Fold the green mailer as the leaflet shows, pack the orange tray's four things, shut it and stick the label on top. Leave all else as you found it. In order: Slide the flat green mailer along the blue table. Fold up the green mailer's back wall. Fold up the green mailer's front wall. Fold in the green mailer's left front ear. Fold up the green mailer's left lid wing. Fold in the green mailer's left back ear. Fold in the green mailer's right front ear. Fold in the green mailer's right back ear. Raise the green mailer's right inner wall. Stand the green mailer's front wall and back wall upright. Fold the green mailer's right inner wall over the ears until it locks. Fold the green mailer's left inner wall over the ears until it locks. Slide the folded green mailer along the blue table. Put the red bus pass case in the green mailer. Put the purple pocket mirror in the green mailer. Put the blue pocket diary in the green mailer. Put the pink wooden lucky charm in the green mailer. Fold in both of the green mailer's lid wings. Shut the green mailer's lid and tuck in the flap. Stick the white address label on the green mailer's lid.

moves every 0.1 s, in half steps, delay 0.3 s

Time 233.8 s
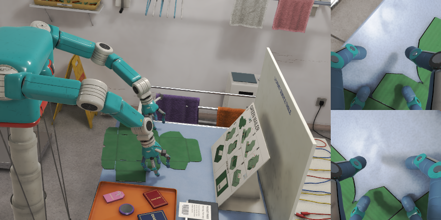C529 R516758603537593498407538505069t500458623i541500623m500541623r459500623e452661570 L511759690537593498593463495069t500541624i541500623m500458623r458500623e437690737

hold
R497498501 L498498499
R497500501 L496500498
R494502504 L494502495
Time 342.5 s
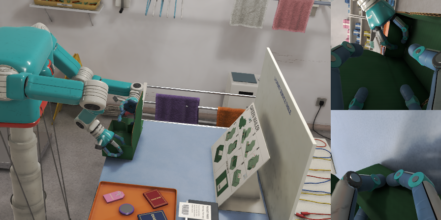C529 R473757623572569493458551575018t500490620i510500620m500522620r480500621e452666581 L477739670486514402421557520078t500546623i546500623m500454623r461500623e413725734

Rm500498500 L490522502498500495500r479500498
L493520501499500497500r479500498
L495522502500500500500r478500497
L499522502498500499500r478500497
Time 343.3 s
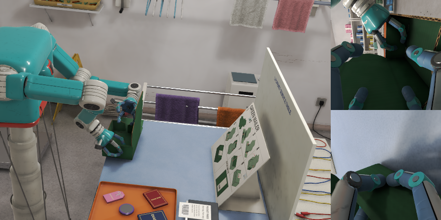C529 R473757623572569493458551575019t500490620i510500620m500523620r480500621e452666581 L475739670487514402430569519075t500542623i546500623m500454623r457500623e411726734

Lt500508500r477500496
Ri499500500 Lr476500496
Lt500509500
Ri499500500 Lt500509500
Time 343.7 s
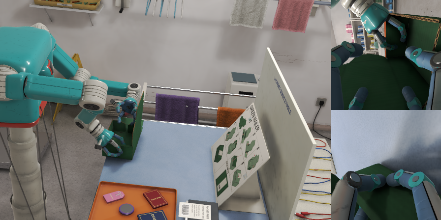C529 R473757623572569493458551575019t500491620i510500620m500523620r480500621e452666581 L475739670488515402432571519074t500542623i546500623m500454623r457500623e411727734

Rt500497502i503500502m500502502r499500501 Lt500510500r475500496
Rt500500501i497500499m500496500r505500499
R502498501t500504498i491500495m500490497r511500496 Lt500510499r475500496
L499526502r475500495
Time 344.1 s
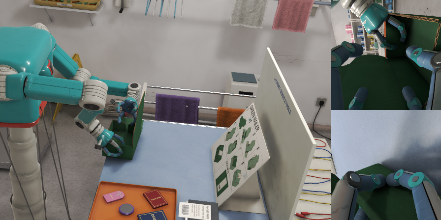C529 R473757623572569493458551575019t500490620i510500621m500523620r480500621e452666581 L475739670488515402432571519076t500543623i546500623m500454623r457500623e411726734

Rt500505498i493500497m500493498r508500497
Ri495500498m500496499
hold
R502504501
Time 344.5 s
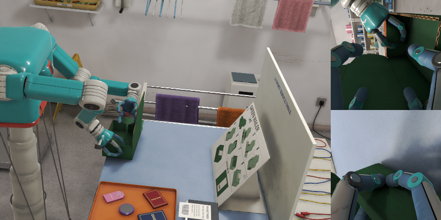C529 R473757623572569493458551575015t500491620i509500620m500520621r482500621e452666581 L476739670488515402432571519078t500545623i546500623m500454623r454500624e411726734

R502508501m500495498r507499497
R502510501i495499498r507499497 Lr478500495
R502512501t500504497i494499497r507499497 Lr478500496
R502516501t500506496i493499496m500494497r509499496 Lt500509499
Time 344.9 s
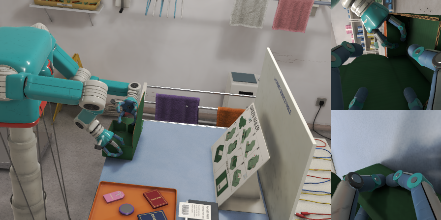C529 R473757623572569493458551575015t500491621i509500621m500520621r482500621e452667581 L476739670488515402432571519078t500545623i546500623m500454623r454500623e411726734

R502520501t500507496i492499496m501493497r510499496 Lr479500496
R502522501t500506497i490500495m500491497r512500495
R501526503 Lt500509500
R501532503m500492497 Lr480500496
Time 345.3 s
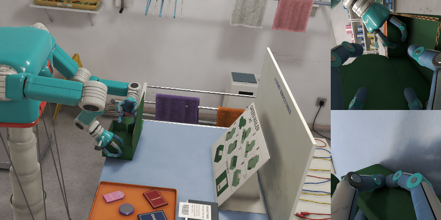C529 R473758623572569494458551575013t500491620i508500620m500518620r483500621e452668580 L476739670488515402433571519078t500545623i546500623m500454623r453500623e411726734

R501536503r511500495 Lr481500496
R506502501500500500500 L506502501500500500500t500509500
R504500502498500499500 Lr483500497
Lr486500497
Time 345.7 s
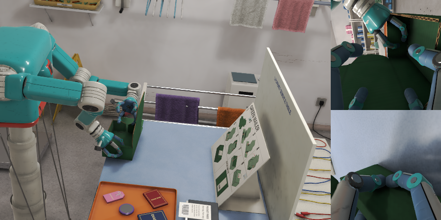C529 R473758623572570494458550576012t500492620i508500620m500517620r483500621e452668580 L475739669488515402433572519079t500547623i546500623m500454623r452500623e412726734

Lt500502499r492500498
L497508501498500504500t500500499r495500499
Lt500498500r498500500
R497504501498498499500 Lt500497500i494500500m500506499r503500501
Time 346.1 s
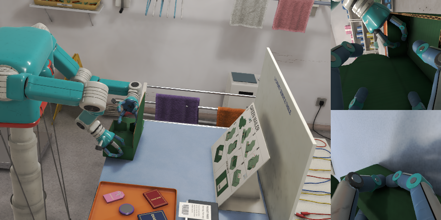C529 R474758623571570494458550576013t500492620i508500620m500518620r483500621e452668580 L476738670488516402434572519085t500552623i546500623m500454623r443500622e412726734

L498508499t500486500i480500497m500520497r521500500
R496502500 Lt500476497i468500492m500532492r535500496
R496498500 Lt500473494i469500490m500531490r539500491
R497492501 Lt500505500i514500502m500486502r496500500
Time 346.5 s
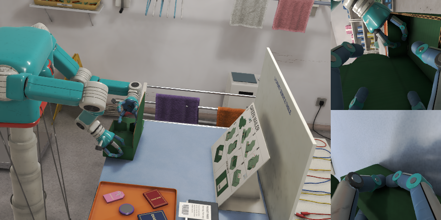C529 R474758623571570494457550575013t500492620i508500620m500518620r483500621e452667580 L477739670488516402433572519074t500547623i541500623m500460623r449500623e412726734

R497492501 Lt500516503i526500506m500474506r481500503
Rt500504498i492500495m500494497r508500496 Li528500506m500472506
Rt500502499i495500497m500496498r506500498
Lt500505500
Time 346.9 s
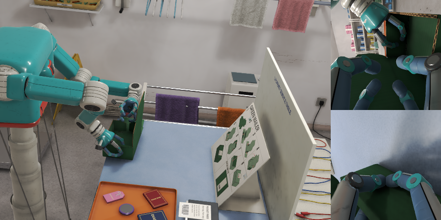C529 R473757623571570494457551575013t500492620i508500620m500518620r483500621e452667580 L477740670488515402432571519055t500537622i532500622m500468622r467500622e412726734

Lt500504499
Lt500504499r498500500
R498498499 L497502501t500504499r498500500
L497504501t500505500
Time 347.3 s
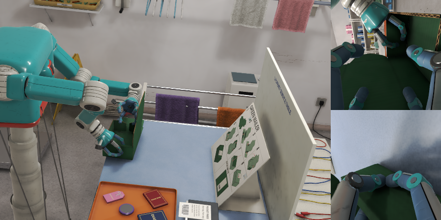C529 R473757623571570494457551575014t500491621i508500620m500518621r483500621e452667580 L477739670488515402432571519076t500544623i545500623m500455623r455500623e412726734

R498500499 L496508498r499500500
R498504499 L496512498
R498504499 L496516498t500505500
R500504500 L496518498t500506500
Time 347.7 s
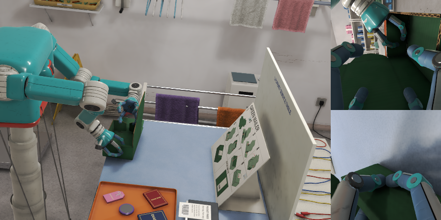C529 R473757623571570494457551575014t500491621i508500620m500519621r483500622e452667580 L477739670488515402432571519076t500544623i546500623m500455623r454500623e412726734

R500508500t500504498i493501496m500493497r509501496 L496520498r499500500
R500510500 Lt500507500
R500514500t500502499i497500498m500497499r504500498 L497522501t500508500
R500516500t500499500i501500500m500501500r499500500 Lt500509499
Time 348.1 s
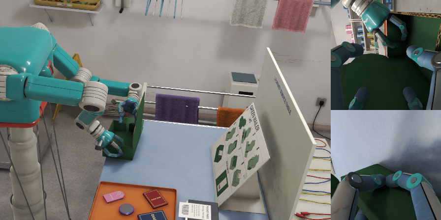C529 R473758623572570494457551575013t500491621i508500620m500518620r483500621e452668580 L477739669488515402433571519075t500543623i546500623m500455623r455500623e412726733

Rt500498500i502500500m500502500r498500500
R500516500t500497500i503500500m500503500r498500500 Lt500510499r497500499
Rr498500500 Lt500511500
Ri502500501 Lt500512500
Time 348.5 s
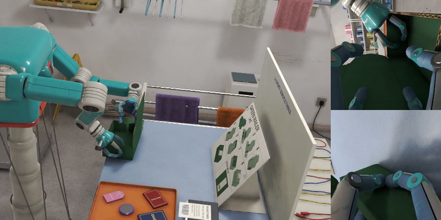C529 R473758623571570494457550575015t500490621i508500620m500519620r481500621e452668580 L477739669488516402433571520074t500543623i546500623m500455623r456500623e412726733

Lr495500500
R498512499i501500501m500501501 Lt500512500
Ri501500501m500501501 Lt500512499r494500500
Rr501500500 Lt500512499r494500500
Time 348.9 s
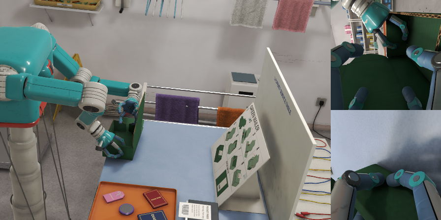C529 R473759623570571495456548576019t500488621i511500620m500521620r480500621e452668579 L477739669488516402433571520076t500544623i546500623m500455623r457500623e413726733

Lt500512499r493500500
hold
Lt500513499
R498510499496502494500 Lr493500499
R499508497499504493500t500497503i505500503m500505503r498500502
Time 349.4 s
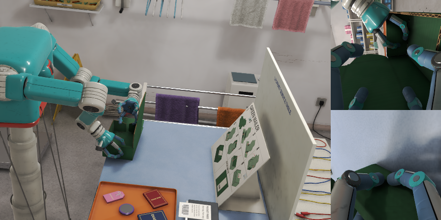C529 R473759623570571495456548576020t500488621i512500621m500522621r480500622e452668579 L477739669488516402433571520077t500545623i546500623m500455623r455500623e413726733

R501504498502508492500t500500502m500505502r497500501
R503500499505510494500t500501502
R504498500508512493500t500504500 Lr493500499
R507496499511516492500t500504500i501500500 Lr492500499
R506496501510516494500t500505500
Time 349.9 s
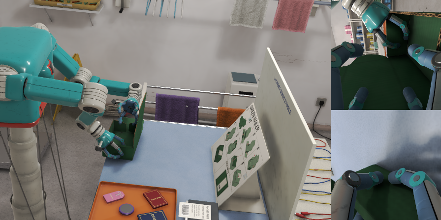C529 R473759623570571495459546578025t500487623i515500623m500525623r478500623e452669578 L477739669488516402433572520077t500546623i546500623m500455623r455500623e413726733

R508498502509514496500t500504500r499500500
R510500503t500505500 Lt500512498
R511502501t500505500 Lr491500499
R511506501500508496500t500502498i495500498m500496499r504500499
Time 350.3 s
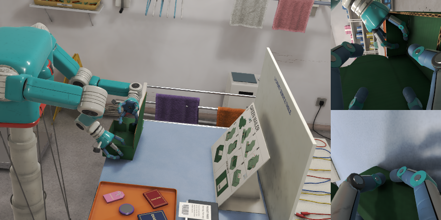C529 R473758623571570495466540585022t500491623i516500623m500527623r476500623e452670576 L477739669488516402433572520077t500546623i546500623m500455623r456500623e413726733

R511512501t500504496i491500496m500491497r508500497
R511516501t500502498i496500498m500497499r504500499 Lr492500500
R511522501t500500501i504500501m500503501r499500500 Lt500511499
R511526501t500498501i508500502m500508501r497500500
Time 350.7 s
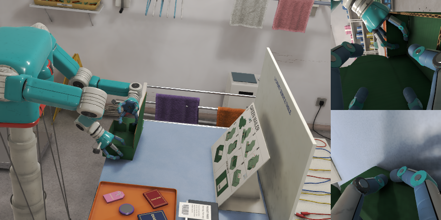C529 R473759623571570497466538586018t500494623i515500623m500525623r476500623e452671575 L477739669488516402433572520078t500547623i546500623m500455623r454500623e413725733

R511528501t500497500i508500502m500508501r496500500
R511528501t500496500i507500501m500507500r496500500 Lr495500499
R511528501t500489500m500505501r494500501e498526530
R511528501t500488500i502500500m500501500r494500501e497530532 Lr496500499
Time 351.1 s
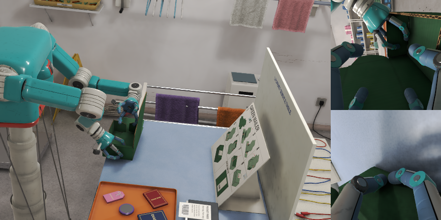C529 R473760623570572498465536587021t500492624i516500622m500526622r474500622e451671574 L477739669488516402434572520078t500546623i546500623m500455623r452500623e413725733

Rm500501501r495500501
R511524501t500496500r496500501 Lt500510500r496500500
R509520500t500499500 Lr496500500
R509514500m500502501 Lr497500500
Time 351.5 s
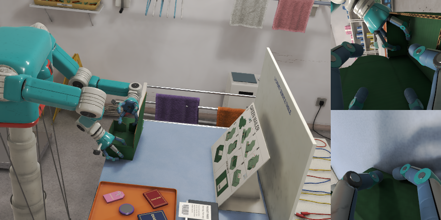C529 R473760623569573499465535587034t500482623i521500623m500529622r469500623e451671574 L477739669488516402434572520078t500546623i546500623m500455623r453500623e413725733

R508506502m500502501
R508500502
R507498504r501500500
R507498504 Lt500509499
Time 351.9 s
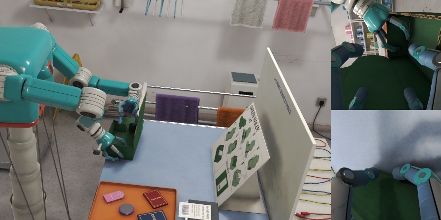C529 R473760623569572498465535587037t500479623i521500623m500530623r466500624e452671574 L477739669488516402434572520079t500547623i546500623m500455623r454500623e413725733

Rm500499500r502500499
R504500504496506496500
Rr502500499 Lr495500499
Rr502500499 Lt500508499
